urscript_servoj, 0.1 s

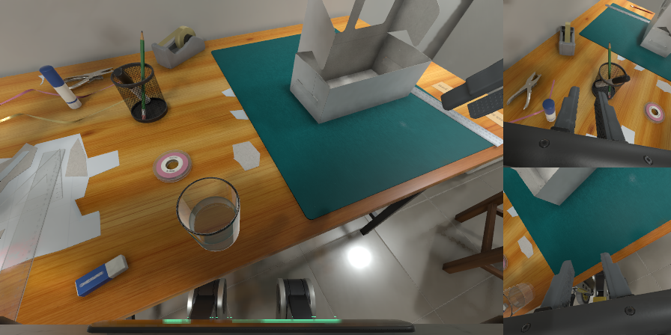R joints 131 86 -99 133 -70 86 53, 327 -264 922, 32 27 -91, 0 -96 -29, 36. L joints 95 89 -77 90 -49 68 -47, 468 407 965, 57 -61 -54, -73 -68 0, 22. Torso joints 225. Base. Head 0 54. Camera 112 0 1088, 58 0 -81, 0 -100 0
servoj([2.2784, 1.5056, -1.7227, 2.3263, -1.2158, 1.5094, 0.9320]) # right
rq_move(171) # right
servoj([1.6655, 1.5473, -1.3373, 1.5644, -0.8611, 1.1848, -0.8282]) # left
rq_move(205) # left
set_torso([0.225])
set_base([0.000, 0.000, 0.0000])
set_head([-0.0015, 0.9506])

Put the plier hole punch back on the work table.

servoj([2.2790, 1.5064, -1.7221, 2.3274, -1.2160, 1.5097, 0.9326]) # right
servoj([1.6652, 1.5517, -1.3332, 1.5698, -0.8543, 1.1926, -0.8278]) # left
set_base([0.000, 0.000, -0.0002])
